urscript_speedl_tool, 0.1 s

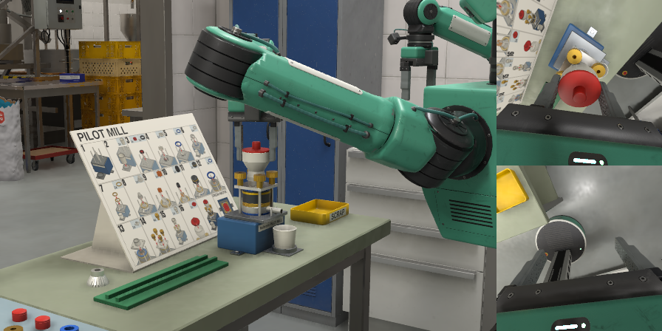R 440 136 1861, 0 100 0, 69 0 72, 110. L 17 239 1507, 1 100 -1, 98 -1 -20, 59. Camera 440, 0 17 99, 100 0 0

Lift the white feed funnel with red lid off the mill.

speedl(in_tool([0.000, 0.000, 0.000, 0.00, 0.00, 0.00]), a=5) # right
rq_move(0) # right
speedl(in_tool([0.000, 0.000, -0.030, -0.06, 0.01, 0.00]), a=5) # left
rq_move(141) # left
